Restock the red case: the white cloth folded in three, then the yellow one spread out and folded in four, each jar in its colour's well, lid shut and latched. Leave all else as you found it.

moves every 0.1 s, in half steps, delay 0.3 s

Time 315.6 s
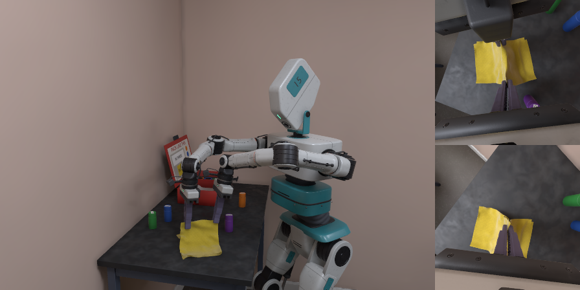C510 R466646557494600497464501593004e493572630 L495644566480598494471500596005e557559516

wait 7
R500484502498504500500 L500486500498502500500
R500466504496506500500 L500470500494504498500
R498440506492508498500 L500444500490506498500
R496420508488512494500 L498424498488508498500
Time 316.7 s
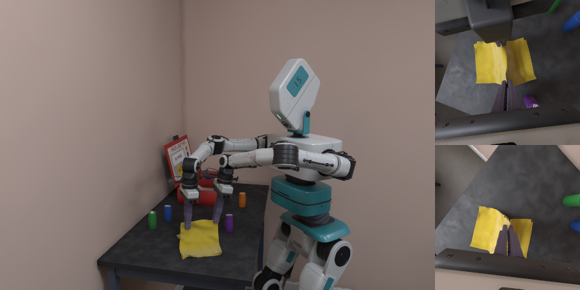C510 R466646557494600497464501593004e493571631 L495644566480598494471500596005e557558516

R496406508484516494500 L498412496486510496500e506448530
R496400510484516494500 L498406498484510496500e506446536
R496398510484516494500 L498404498482512496500
R496402510486518494500 L498408498482514496500
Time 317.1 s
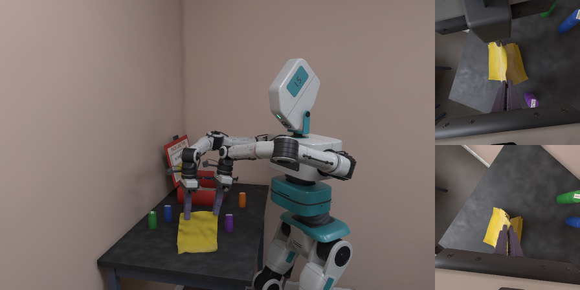C510 R465632559496599490472509596004e492564638 L495630566481597488476508597005e558550520

R492418516488524494500 L496424496486520498500
R490436524488530494500 L494440492488528498500
R490460530490538496500 L488462488490536500500
R490478538492544496500 L484478490492544502500
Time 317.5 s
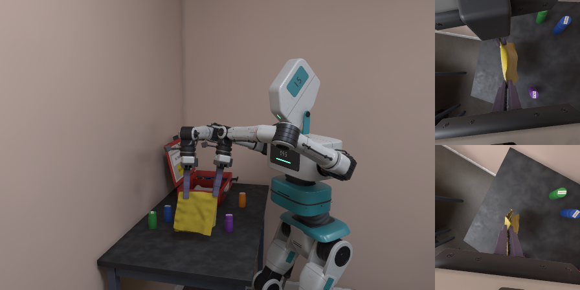C510 R464610561497598479486521597004e492556646 L494610566481596477487521597005e559540527

R490486540494548494500 L482486488494550502500
R492488540494550494500 L480488490494552502500
R494490540494550496500 L478490490494550502500
R496490540494548498500 L476490490494550502500
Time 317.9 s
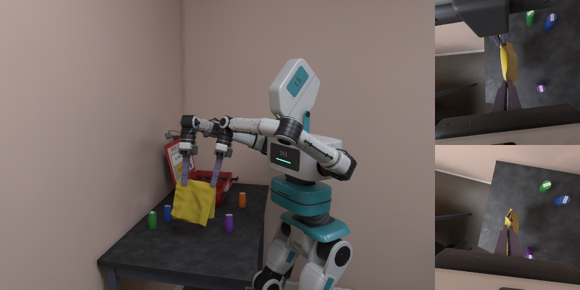C510 R462602568493596473516528595004e491554657 L492602563474594477515527595005e562539524

R498490538494546498500 L476490492496548504500
R500490534494544500500 L476490494496544504500
R502492524496532500500 L480494496498534502500
R500494516498520498500e506488514 L486496498498522502500
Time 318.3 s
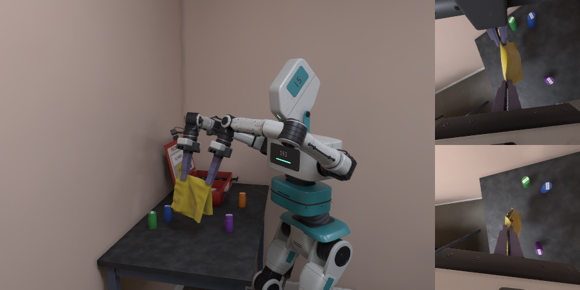C510 R461600577484595472549532581004e492552667 L487599561465592485550532581005e564541517

R500498508500510498500 L494498498
hold
L500500498500500500500
hold
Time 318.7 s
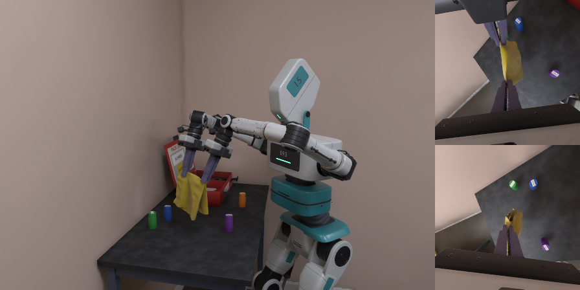C510 R461598582479594473566534567004e493550671 L483598561461592492566534567005e564543515

L500500500
hold
hold
hold
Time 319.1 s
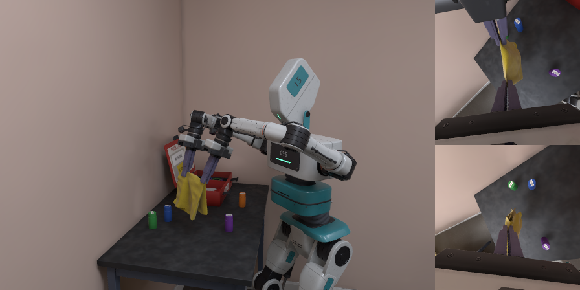C510 R461598582479594473566534567004e493550671 L483598560460592492566534567005e564543515

hold
hold
hold
B500500499
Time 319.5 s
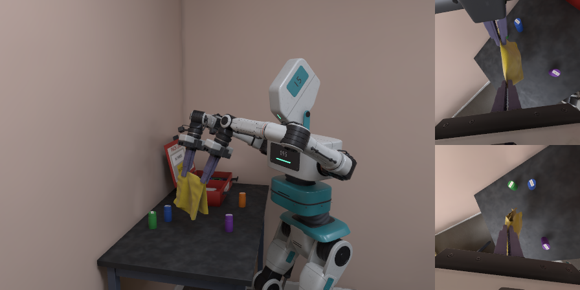C510 R461598582479594473566534567004e493550671 L483598560461592492566534567005e564543515

B500500493
B500500484
B501500473
R500500502498502500500 B501500464
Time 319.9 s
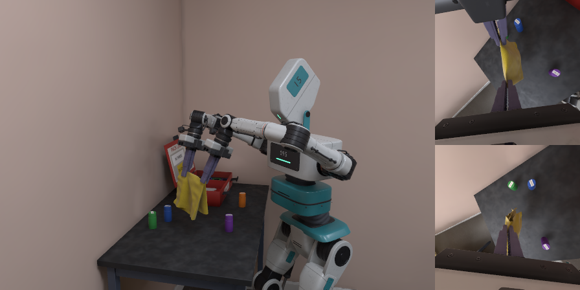C510 R461598583479594474566534567004e494550672 L483598561460591492566534567005e564543515

L498500502 B501500456
R500500502 B501500448
B501500441
R498500502 B501500435
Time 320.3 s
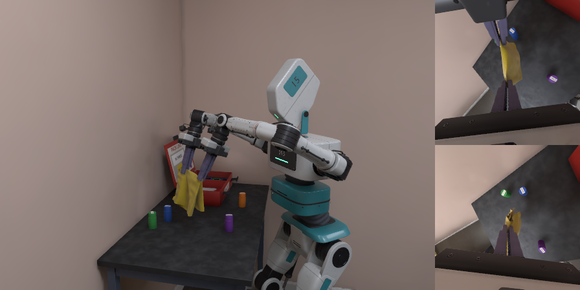C510 R458598598476594476573534559004e500550684 L478598574460592496573534560005e553543520

R500500502 L500500502 B501500430
B501500426
R500500502 B501500423
B501500421
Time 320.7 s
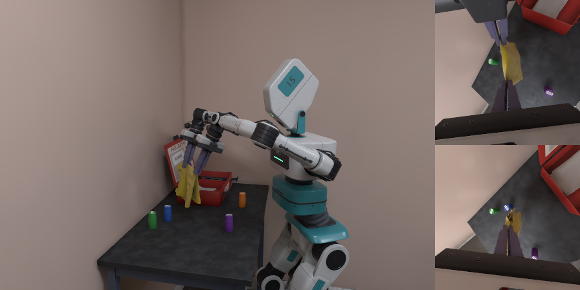C510 R458598627471594481583534543004e516550703 L472598600460592504583534544005e536543532

B502500420
B502500421
B501500423
B501499426
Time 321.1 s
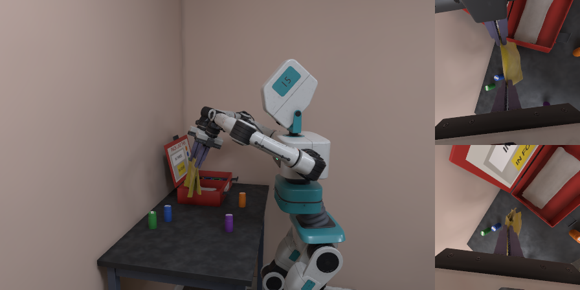C510 R465598662467594488591535522004e540550721 L472598632462592514591534523005e518543550

B501500429
B501500435
B501500441
R500498498 L500500498 B501500449
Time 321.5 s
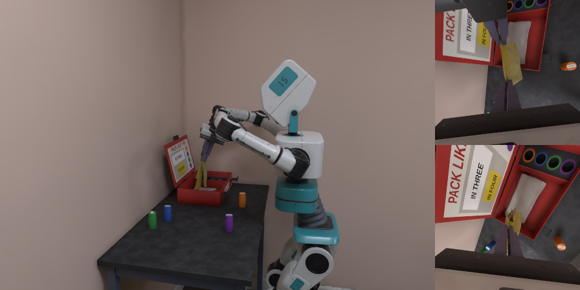C510 R479598692466594496594535501004e566550733 L480598661466592522594534502005e505543572

B501500456
B501500465
R498500498 L498500498 B501500474
B500500484
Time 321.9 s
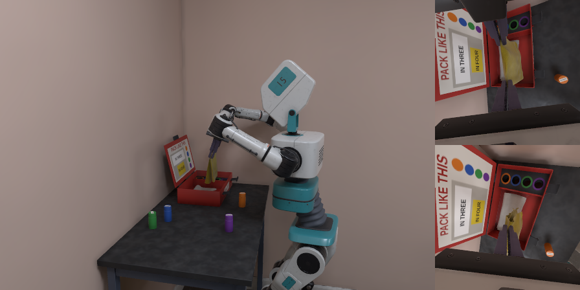C510 R493598711465594501593534485004e585550737 L489598680470592527593534486005e499543588

R498500498 L498500496 B500500493
hold
hold
hold
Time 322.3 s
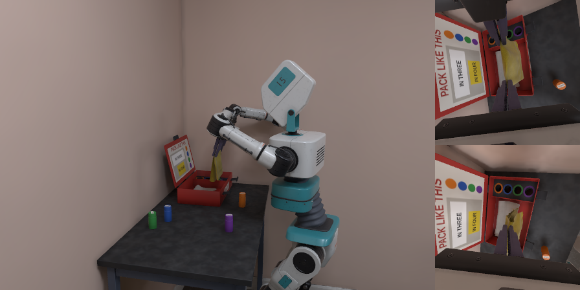C510 R499598717466594503592534480004e591550738 L492598686472592529592534481005e498543593

hold
hold
hold
hold
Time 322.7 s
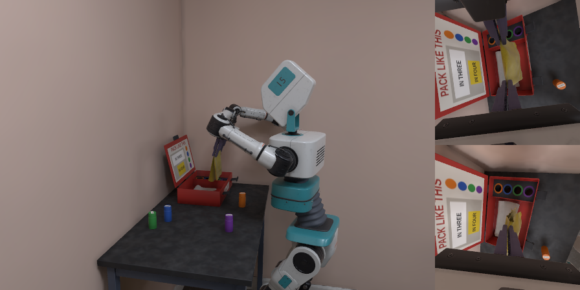C510 R498598716466594503592534480004e591550738 L492598686472592529592534481005e498543593

hold
hold
hold
hold
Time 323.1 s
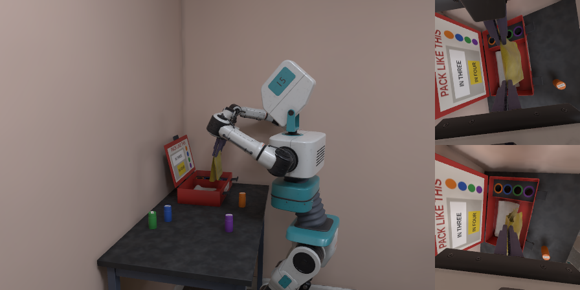C510 R498598716466594503592534480004e591550738 L492598686472592529592534481005e498543593

hold
hold
hold
R504512500 L502512500
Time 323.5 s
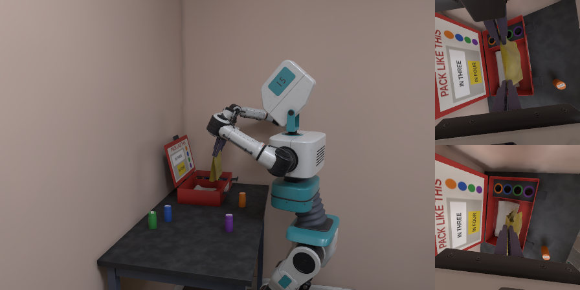C510 R498598716466594503592534480004e591550738 L492598686472592529592534481005e498543593

R506528498500500498500 L506528500500502498500
R508552498 L508552498
R510572498500500496500 L510570498498500496500
R510584498498502496500 L510582498498500496500
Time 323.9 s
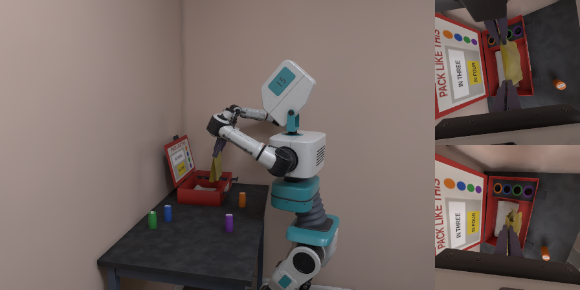C510 R499601716466594504592534480004e592551738 L493601686472592529592534481005e497544593

R506586498498500496500 L506586500
R498578500 L496580500500500498500
R488566502 L488568502
R472552506 L472552504
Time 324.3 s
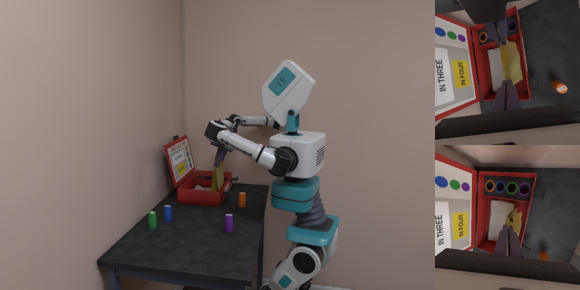C510 R501618716469595503593531480004e592558741 L495618686474592528593532480005e494551594

R458542510 L456540508
R446538510 L446536510
R442538513500502500500e450516476 L442538513500500498500
R442544513500502498500e450518472 L442546513
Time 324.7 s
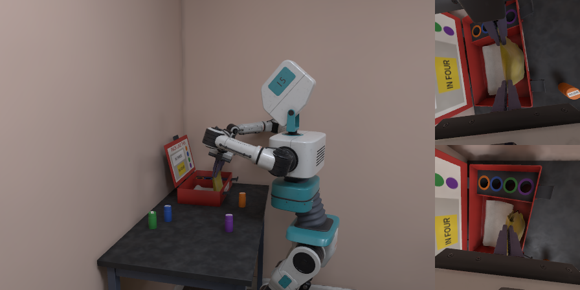C510 R495631717469595503593531480004e587563740 L489631687475593528593531480005e492559595

R442548513 L442552513
R444554513500500500500 L442552513500500498500
R444552513500500500500 L444552513
R444552513 L446552512
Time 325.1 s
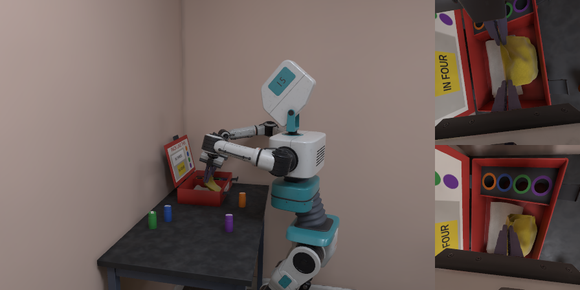C510 R483640720471596502594529480004e575568734 L476641690476593528593530480005e491566597

R444550513500500500500 L446550510500500500500
R448546510 L450544510
R456536508502502500500 L456536510502500500500
R470522506 L470524508502500500500
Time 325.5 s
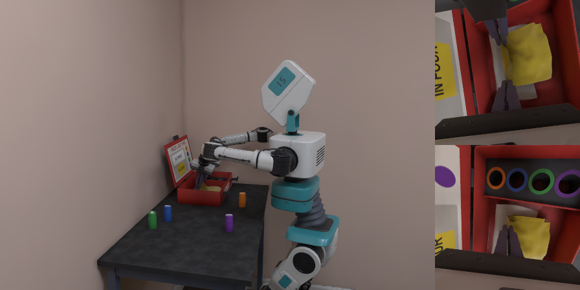C510 R470652722472596502594528480004e564577725 L464652692478594527594528480005e492576601

R482512504502500500510 L484512504500500500503
R490504504500500500503 L492502502
R494500502500500500511 L496500500500500500511
R496500500 L496500500
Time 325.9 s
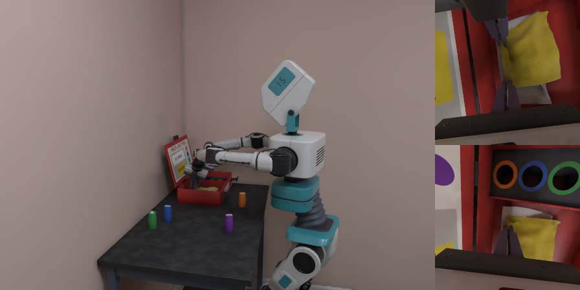C510 R464658724473596502594527480004e556582715 L457658694479594527594527480005e494581605

R494498500500500502519 L494500502500500502518
R490496502 L492496502
R490490502500500502521 L490490502500500502503
R494476500 L492474502502500502500
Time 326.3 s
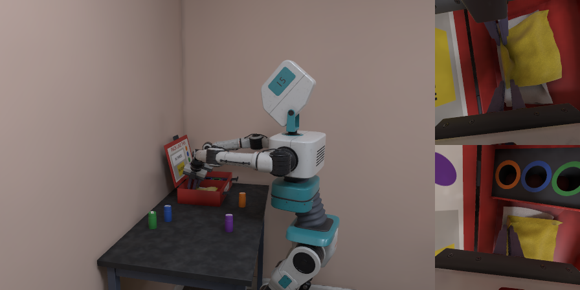C510 R462658724472596502594527480005e555583713 L456658694478594527594528480023e495581606

R498458502502500502500 L500458502
R508434500 L508436498500500500500
R518418498500500498503 L516418496498500498503
R524408494498500496500 L524408494498500496500
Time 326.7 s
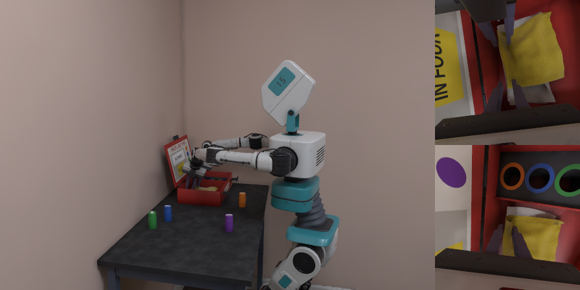C510 R461653724471596503594529480026e554580713 L454652694477593528594529480026e494579605

R528410492498500496500 L530410494
R524430496498500496500 L522430496500500496500
R516456498 L514456498
R506480498 L506480498
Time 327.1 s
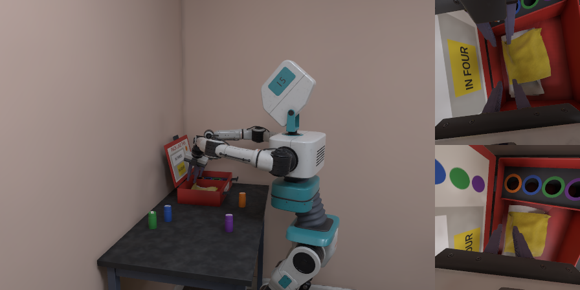C510 R466633723473596503594527480029e559569719 L459633693479594527594527480029e493568602

hold
hold
hold
hold
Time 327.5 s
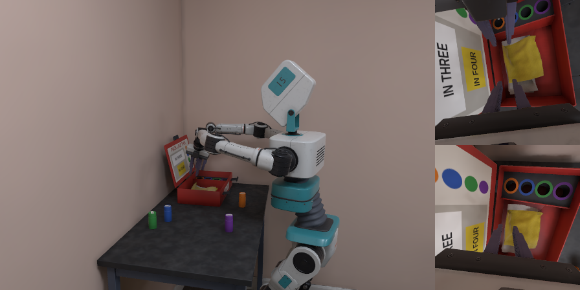C510 R468627723474596502594526480029e560566720 L461627693480594528594526480029e493565601

R504524500502500502494
R506550500502500506482
R510576502502500510500
R512590500502500514480
R510594498502500510500
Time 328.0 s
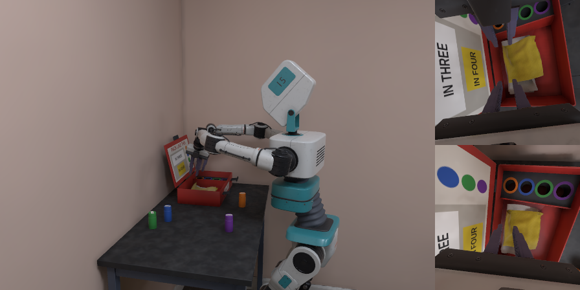C510 R468633723472596503594528480029e562568722 L461627693480594528594526480029e494565601

R502582500500500506500
R490560502 L500500500
R480540506
R468520506
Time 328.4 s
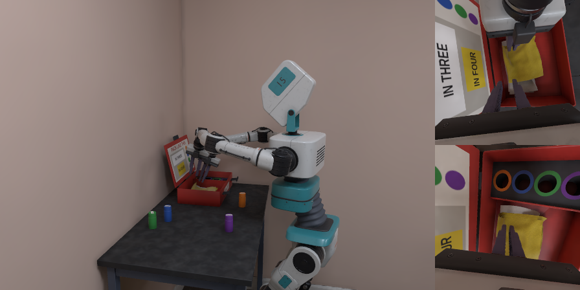C510 R470652723465594504592535480009e567577728 L461627693480594527594526480029e494565601

R462508506
R462504506
R468506506
R476506506502500502497
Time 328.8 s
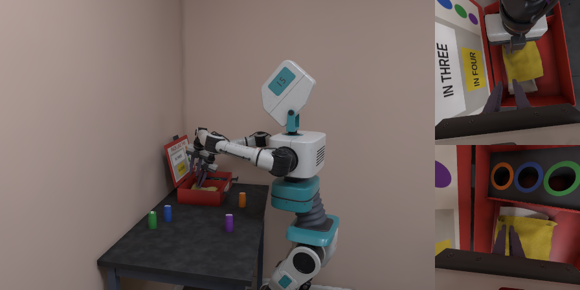C510 R464658724465594504591535480009e562582722 L461627693480594527594526480029e494565602

R486504502
R496490502
R502468500500500500510
R512442500
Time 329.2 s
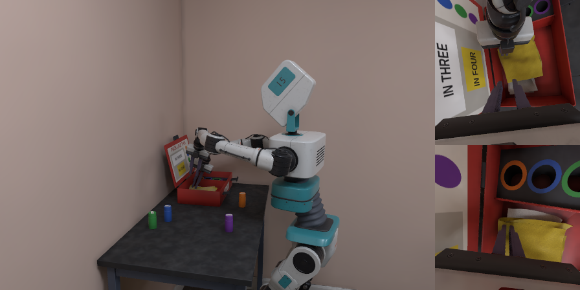C510 R459659725464593504591536481009e556584715 L461627693480594527594526480029e494565602

R522422496500500500516
R532404496
R536398494498500500518
R532412496e526444524
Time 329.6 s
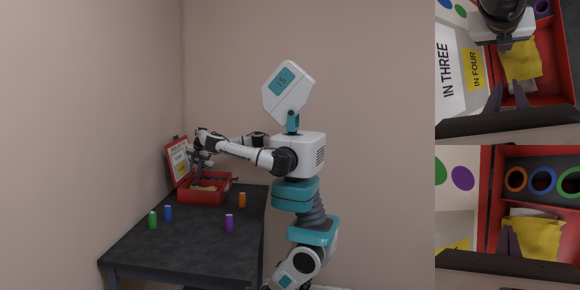C510 R461647725464593504591536481002e560577720 L461627693480594527594526480029e494565602

R524436496
R514464498500500498500
R506486498
R500496500
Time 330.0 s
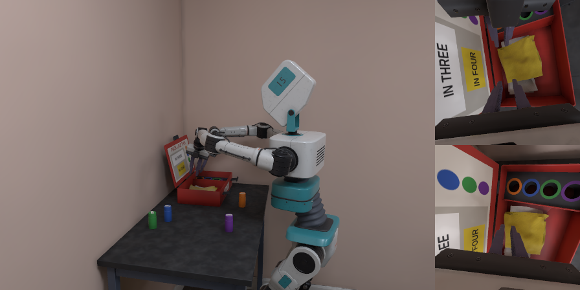C510 R467629724464593504591537480018e567566727 L461627693480594528594526480029e494565602

hold
hold
hold
hold
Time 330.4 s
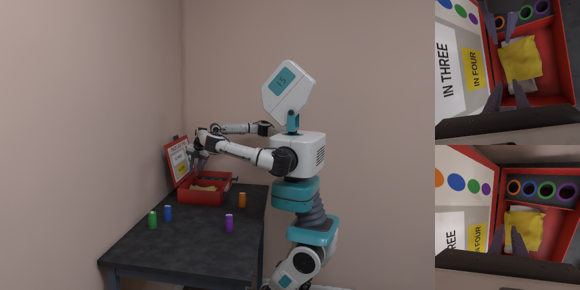C510 R468627724464593504591536480020e567565727 L461627693480594527594526480029e494565602

hold
R512500488502490498504 L502498482500496498500
R528500474504478496515 L506496458498490498500
R548496454508464492500 L509492426498482496500e477472430
R565494435510450490527 L515488400498476494500
R577494425510442488500 L517486380498472492500
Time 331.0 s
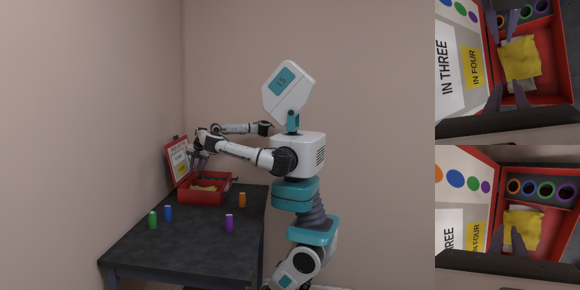C510 R471627721465594503593535488020e569564728 L462627689480594526595525483029e492564597

R583496421512438486512 L521488372498470492500
R585496421512436486500 L521490368498470492500
R587496419512434486505 L521492368498468490500
R591500415514436488500 L519496370498468490500
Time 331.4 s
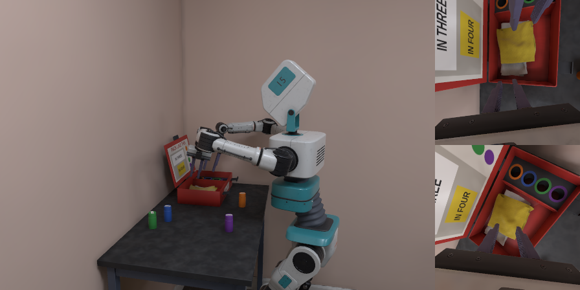C510 R487626706473596498592526530059e575561733 L466624664479595522598521502029e487558575

R593504411516436492500 L519502370498470490500
R597510407516438494500e504480496 L521506368498470490500
R599512405516438496500 L521506370498468490500e535510388
R595514409516442496500 L521506376498470490500
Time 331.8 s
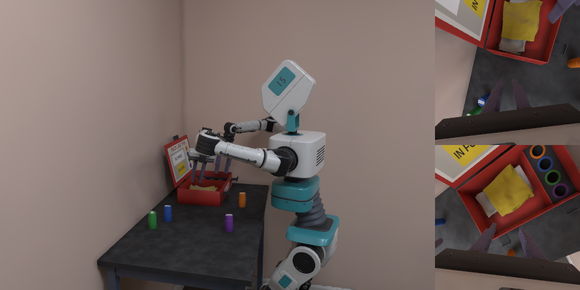C510 R507626687481598499568514572064e579558734 L470623636480596517596515525029e488558549

R585516419514448498500 L519506388498474492500
R561520441508462498500 L511506416498480494500
R536520464504478498500 L507506446498486496500
R516518484502490498500 L504502474
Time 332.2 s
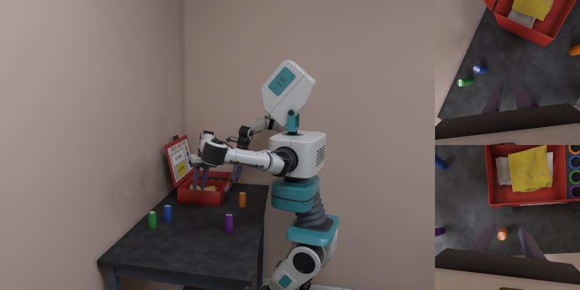C510 R527629668482598503531502595064e576554731 L474624609482598513589510545029e497562526

R506512494
R500506500498500498500 L500500498
R500502500
hold
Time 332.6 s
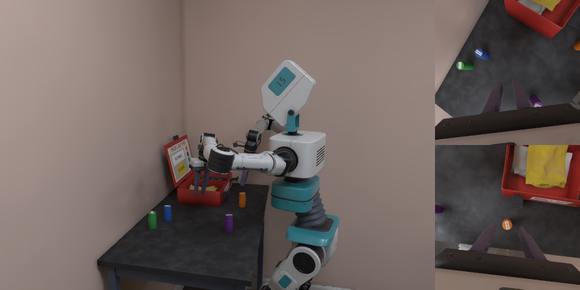C510 R532632663483598504521500598064e573555729 L476625602483598512586509551029e501564520

hold
R500514504500500500497
R498530506500500500494
R498546506
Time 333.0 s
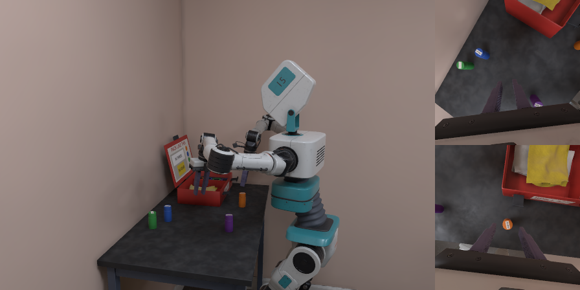C510 R532632663483599503521500598064e573555729 L476625602483598512586509551029e501564520

R498554504
R500556502
R500550502500500502496e492518498
R500540500e492514496
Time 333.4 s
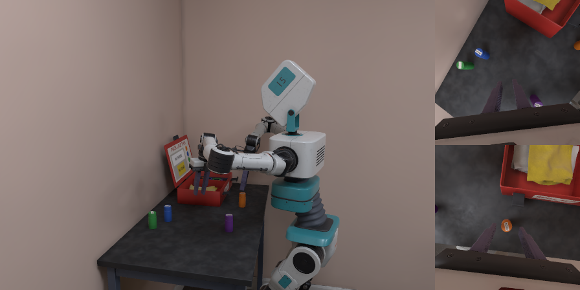C510 R532642664484599503521500598058e572560730 L476625602483598512586509551029e500564520

R500526500500500500500
R500514500
hold
hold
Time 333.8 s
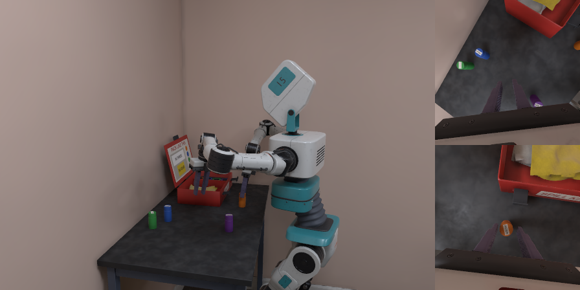C510 R532651665483599503521500598054e570564729 L475625602483598512586509551029e500564520

R500500500500500500460
R500500500500500500460
R500500500500500500460
R500500500500500500460
R500500500500500500490
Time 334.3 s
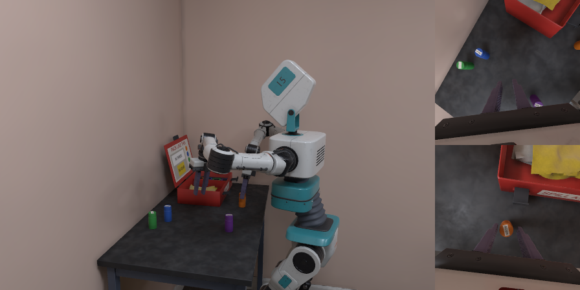C510 R531651665483599503521500598053e570565729 L476625602483598512586509551029e500564520

R500500500500500500490
R500500500500500500490
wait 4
R498486500
R498470500
R500448500
R500428502
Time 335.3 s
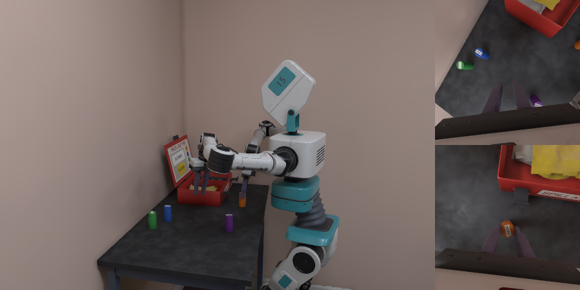C510 R532651665483599503521500598037e570564729 L475625602483598512586509551029e500564520

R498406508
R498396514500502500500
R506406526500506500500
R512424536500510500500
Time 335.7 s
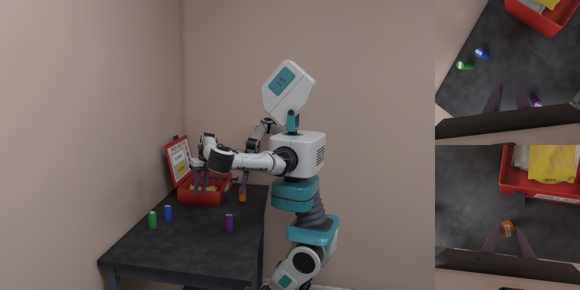C510 R531638665483599503521500598037e574557730 L475625602483598512586509551029e500564520

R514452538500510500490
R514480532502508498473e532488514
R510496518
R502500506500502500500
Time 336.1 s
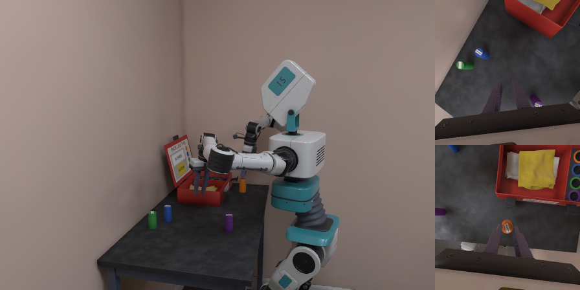C510 R533619671482598504526501597027e583550734 L476625602483598512586509551029e501564520

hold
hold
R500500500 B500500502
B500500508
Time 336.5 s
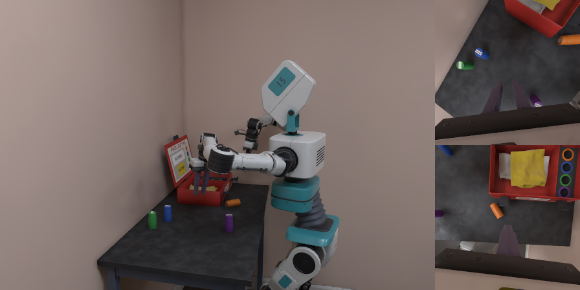C510 R534617675483598505529500596000e586550735 L475625602483598512586509551029e501564520

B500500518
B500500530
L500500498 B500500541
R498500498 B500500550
